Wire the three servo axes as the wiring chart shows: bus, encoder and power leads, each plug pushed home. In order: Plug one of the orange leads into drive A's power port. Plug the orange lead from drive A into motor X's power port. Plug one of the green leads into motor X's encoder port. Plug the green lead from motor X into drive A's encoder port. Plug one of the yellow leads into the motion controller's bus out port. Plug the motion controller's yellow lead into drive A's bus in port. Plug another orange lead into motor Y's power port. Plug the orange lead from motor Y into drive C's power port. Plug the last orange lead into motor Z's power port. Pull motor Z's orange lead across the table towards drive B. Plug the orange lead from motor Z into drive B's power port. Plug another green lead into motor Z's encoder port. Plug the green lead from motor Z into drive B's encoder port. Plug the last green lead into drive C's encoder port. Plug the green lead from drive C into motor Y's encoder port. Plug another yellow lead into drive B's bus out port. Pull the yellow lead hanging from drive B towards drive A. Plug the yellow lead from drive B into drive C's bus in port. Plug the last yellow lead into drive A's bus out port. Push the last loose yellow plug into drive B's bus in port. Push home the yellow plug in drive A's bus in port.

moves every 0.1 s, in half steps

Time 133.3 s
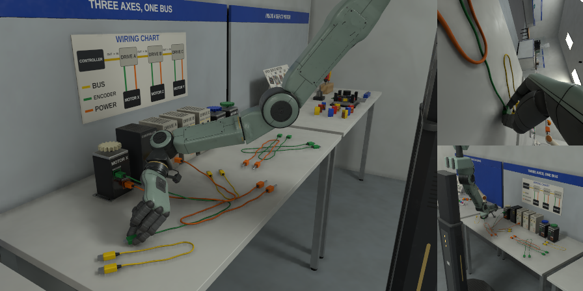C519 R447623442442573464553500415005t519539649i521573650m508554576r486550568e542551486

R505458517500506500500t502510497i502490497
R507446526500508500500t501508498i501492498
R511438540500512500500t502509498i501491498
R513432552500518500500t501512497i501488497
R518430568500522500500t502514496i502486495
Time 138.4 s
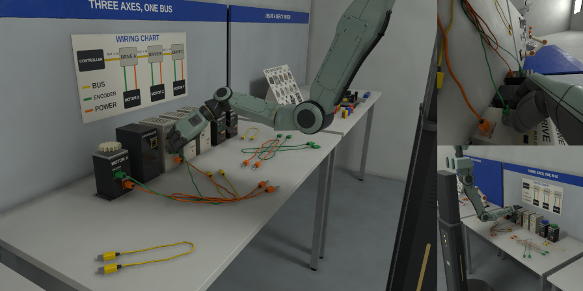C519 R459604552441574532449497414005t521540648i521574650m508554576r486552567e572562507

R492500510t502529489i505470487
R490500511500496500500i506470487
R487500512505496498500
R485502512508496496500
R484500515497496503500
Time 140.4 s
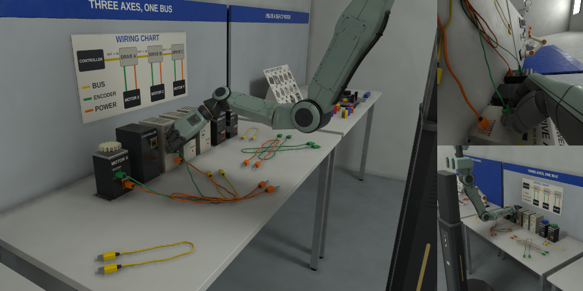C519 R458604553441574532449496414010t523537648i521578651m508554576r486552568e570561508

Rt498493500i499506499m500499505r500497507
Rt498495500m500499509r500497508
Rt498500500i500501500m499500511r500498509
R509494499t498503500i500499500
R522486497t500509499i501492499m500500503r500500502
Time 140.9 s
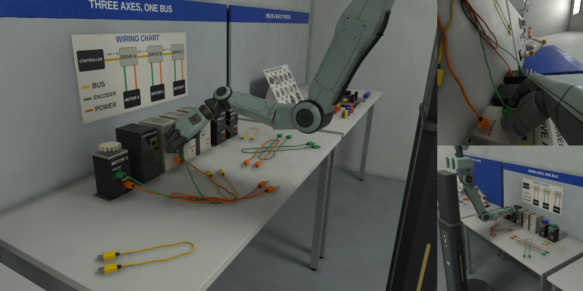C519 R460603553441574532449496414015t520533648i520582650m508553589r487548579e571561508

R537476497t499500500i500499500m500500502r500500501
R549466499498498499500t500501500i500499500m500500501
R563454504497496497500t500496501r500500501
R572442507496494494500
R573440510493492489500t500498500
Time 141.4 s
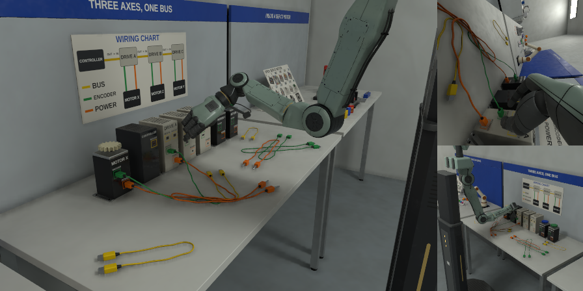C519 R476591553442576528452496412014t520533649i520580650m508552589r487548580e579564505

R570442513493488485500
R564450517495488483500
R555460518498490482500
R546470515497490484500
R536478511499492485500
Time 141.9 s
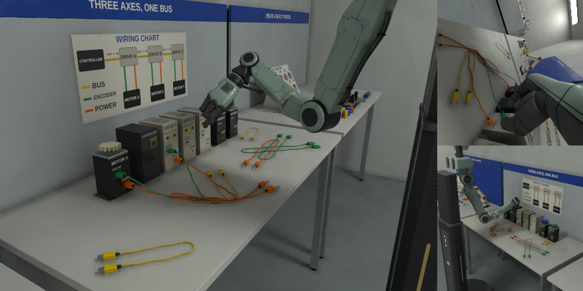C519 R492579556450584520461499408014t520533649i520580650m508552589r487548580e578562512

R523488508500496489500
hold
hold
R500500500
hold
B500500499
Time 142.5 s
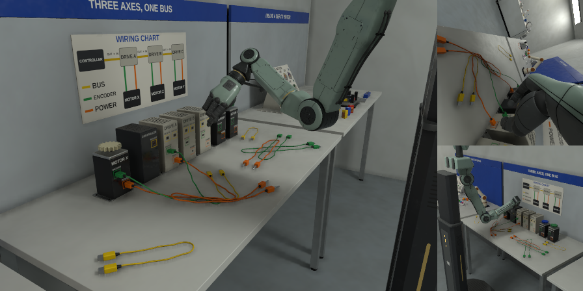C519 R495579557453586520462500408014t520533649i520580650m508552589r487548580e577561514

B500500494
B500500484
B500500473
R501500503 B500500464
B500500457
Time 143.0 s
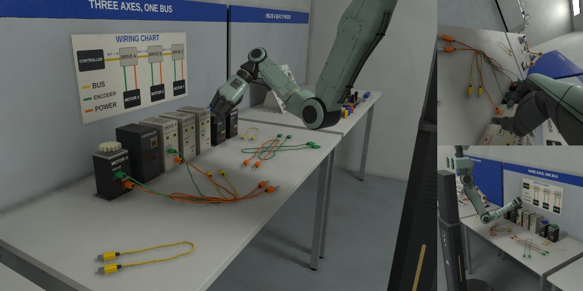C519 R503579568455586524453500412014t520533649i520580650m508552589r487548580e580561517

B500500450
R502500501 B500500445
B500500440
B500500438
B500500438
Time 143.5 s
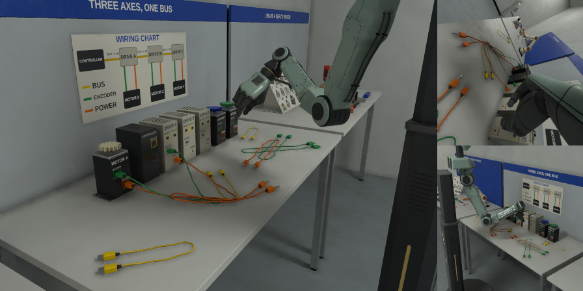C519 R526579592461586533435500424014t520533649i520580650m508552589r487548580e590561524

B500500439
B500500441
B500500445
B500500451
B500500458
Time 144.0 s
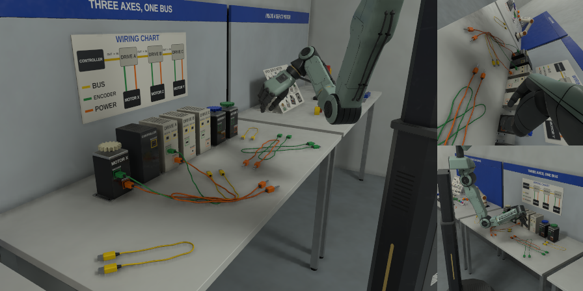C519 R553579608469586541420500440014t520533649i520580650m508552589r487548580e601561529

B500500466
R498498499 B500500475
B500500485
R496500499
hold
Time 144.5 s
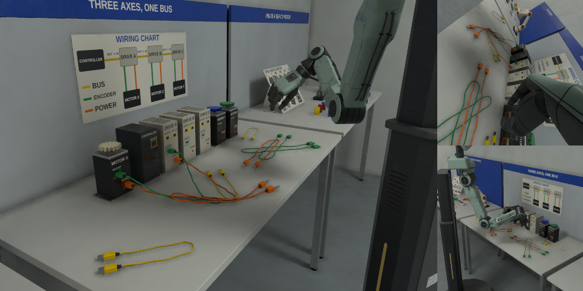C519 R562578612472586543416500445014t520533649i520580650m508552589r487548580e605561530

hold
hold
hold
R500502500
R500510500e500510500
R500526500e500526500
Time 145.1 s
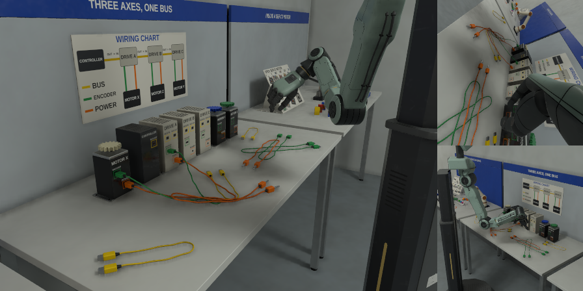C519 R561580612472586543416500445014t520533649i520580650m508552589r487548580e605562530

R500540500e501538498
R500550500e501542496
R500546500e501542498
R500542500e500542500
R500540500e500542500
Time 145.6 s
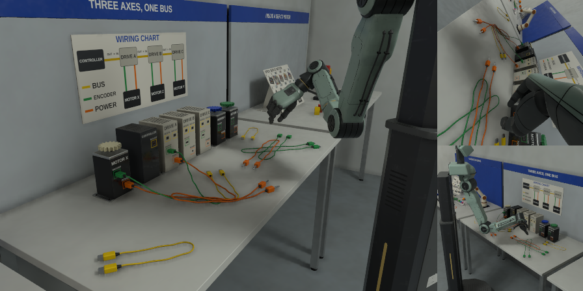C519 R561593612472586543416500445014t520533649i520580650m508552589r487548580e605574529

R500538500e500540500
R500530500e499538504
R500514500e501526504
hold
hold
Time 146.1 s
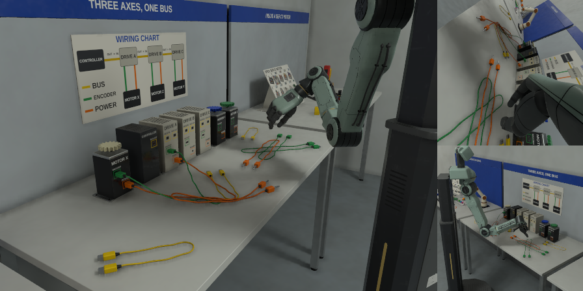C519 R561598612472586543416500445014t520533649i520580650m508552589r487548580e605581530

hold
hold
R493498514494508498500
R484496532489516494500
R477498551486524491500
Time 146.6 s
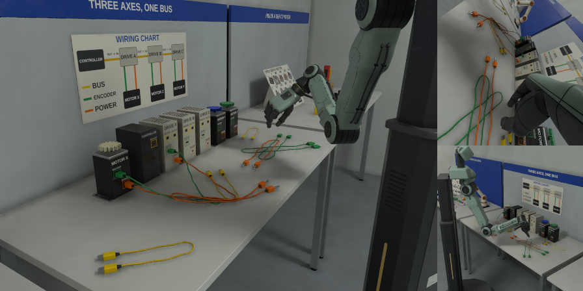C519 R560598615476588541413500450014t520533649i520580650m508552589r487548580e604580533

R471502566480534491500
R465506583474544490500
R460510596470552489500
R461512594470550493500
R466512588474544497500
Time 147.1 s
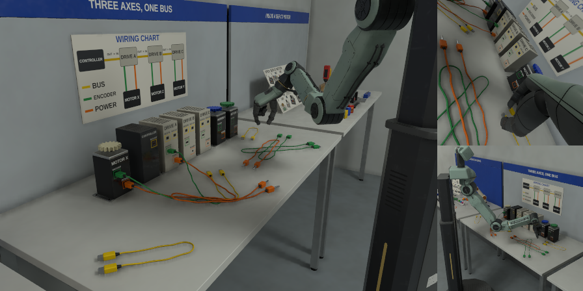C519 R551601637498598521401500489014t520533649i520580650m508552589r487548580e597568553

R469512578479540499500
R472514571480536501500
R473516562483532505500
R476518553488526504500
R484522539492520504500
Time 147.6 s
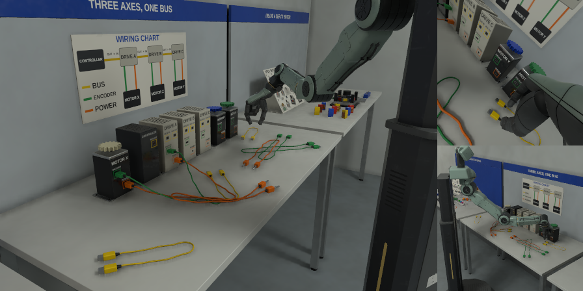C519 R543606656501600499403501523014t520533649i520580650m508552589r487548580e591552570

R491522524497514503500
R495516513499506502500
hold
R500502500
hold
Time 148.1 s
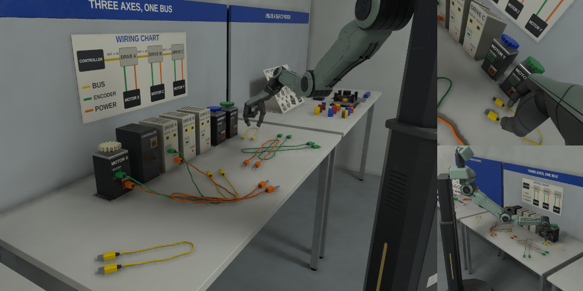C519 R542609659500600498404500527014t520533649i520580650m508552589r487548580e591548573

R500500500
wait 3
R502500501
hold
hold
R498502499
R498512495
R496524488
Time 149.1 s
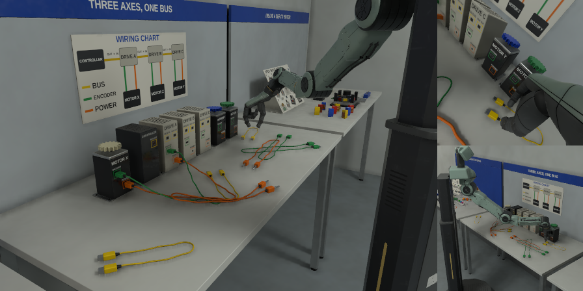C519 R542611658500600498404500527014t520533649i520580650m508552589r487548580e591548572

R497538486
R496544488499498502500
R496544492
R499538497
R498528499
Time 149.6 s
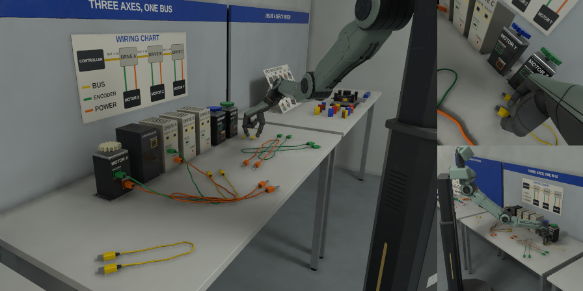C519 R541622656499600497403500526014t520533649i520580650m508552589r487548580e590549572

R500518500
R501510498
hold
hold
Rt500501500
Rt500505500i500497500
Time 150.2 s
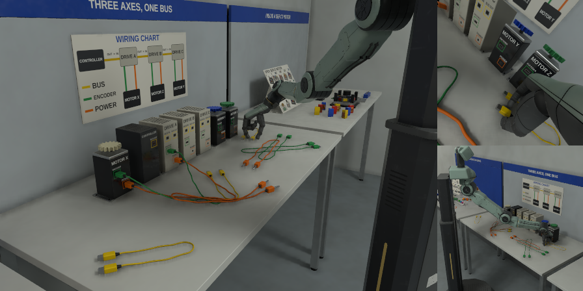C519 R541624656499600498403500526014t520533649i520580650m508552589r487548580e590549572

hold
Ri500497500
Rt499504500i500496500
hold
Rt500504500i501496500
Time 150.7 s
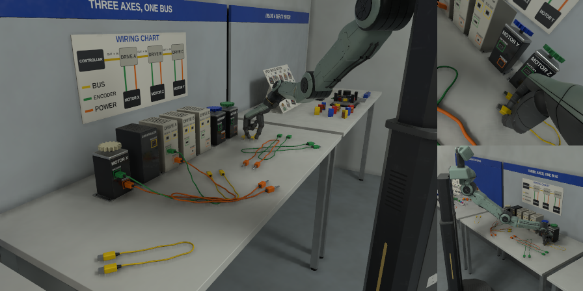C519 R541624656499600498403500526006t519539649i521575650m508552589r487548580e590549572

Rt500504500i500496500
Rt500505500i500496500
Rt500503499i500498499
Rt501509497i501492497m500500497r500501497
Rt502515494i503486495m500500496r500500496
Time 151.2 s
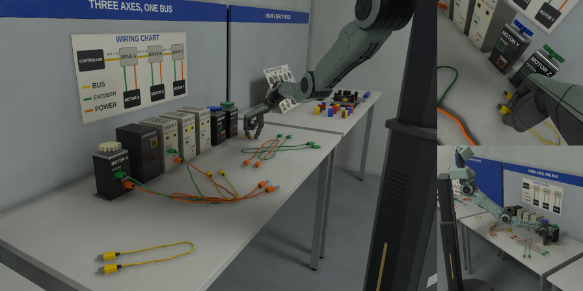C519 R541624656499600498403500526002t519542648i521572650m508553588r487549578e590549572

Rt502517494i503484495
Rm500500496r500500497
Rm500500496r500500497
Rm500500496r500500497
Rm500500496r500501497
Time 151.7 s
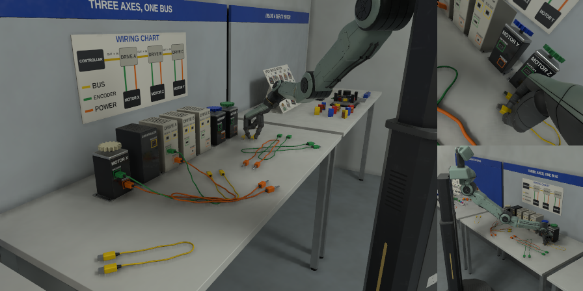C519 R541624656499600498403500526000t519543648i522572650m508553582r487548573e590549572

Rm500500496r500501497
hold
Rm500500497r500501497
R500498500
R501486498500504500500i502484494m500501498r500501498
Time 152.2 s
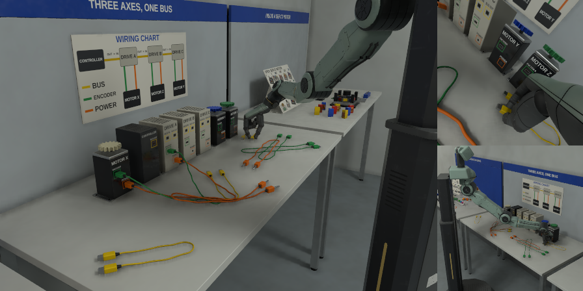C519 R541623656499600498404500526001t519543648i522572650m508553577r486550569e590549572

R503476499500508500500r500501498
R507476494500520500500
R512480491500534500500
R515486488500544500500
R517492487500552500500
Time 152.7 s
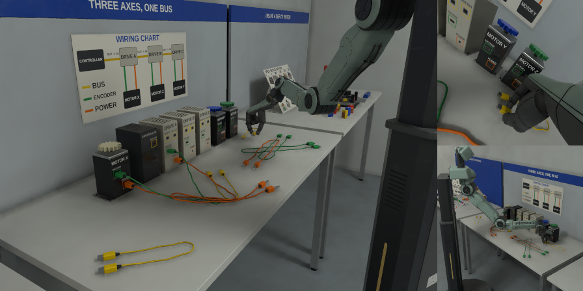C519 R544618654498600498416499554001t519543648i522572650m508554576r486551567e592561561

R518500485501554498500
R517502487501552498500
R517504489500546500500
R514508490500538500500
R509514493501530498500
